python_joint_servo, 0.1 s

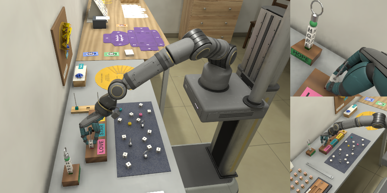R joints -40 59 -29 68 55 21 -5, 637 277 61, 0 34 -94, 100 -2 0, 6, tips 13 25 105, 13 50 106, 5 38 53. Torso joints 538. Camera 546 812 665, -15 -78 -60, -99 15 5
arm.servo_j([-0.699, 1.028, -0.498, 1.191, 0.967, 0.372, -0.088])
arm.gripper.move(0.006)
arm.move_thumb(0.013, 0.025, 0.105)
arm.move_index(0.013, 0.050, 0.106)
arm.move_middle(0.005, 0.038, 0.053)
torso.move(0.538)

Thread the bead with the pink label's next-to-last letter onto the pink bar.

arm.servo_j([-0.699, 1.029, -0.497, 1.191, 0.967, 0.371, -0.089])
arm.gripper.move(0.010)
arm.move_thumb(0.013, 0.022, 0.105)
arm.move_index(0.013, 0.052, 0.106)
arm.move_middle(0.005, 0.037, 0.053)
